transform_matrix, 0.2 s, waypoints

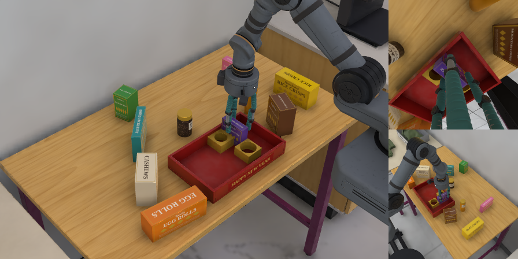R 554 72 76, 0 2 -100, 1 -100 -2, 60. Base. Camera -321 1092 1216, 54 -52 -66, -68 -73 2
matrix: 1.000 0.007 0.002 0.554 0.007 -1.000 0.016 0.072 0.002 -0.016 -1.000 0.076; gripper: 0.060
base: 0.000 0.000 0.000

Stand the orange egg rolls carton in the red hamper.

matrix: 1.000 0.007 0.006 0.554 0.007 -1.000 0.017 0.072 0.006 -0.017 -1.000 0.106
